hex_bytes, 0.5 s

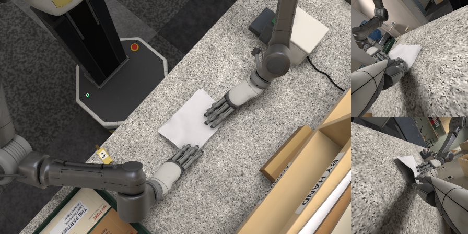R -3 944 21, 30 94 -16, 54 -3 84, 39, tips 30 105 101, 29 155 104, 5 166 110, -19 156 105. L 199 964 257, 9 96 -25, 89 3 45, 40, tips 30 -104 101, 29 -155 104, 5 -166 110, -19 -156 105. Camera 953, -1 97 23, 100 1 0

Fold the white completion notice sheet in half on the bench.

768A168497EB8507DD9E68008008008008008008008008008008008008008008008008008009E6800800800800800800800800800800800800
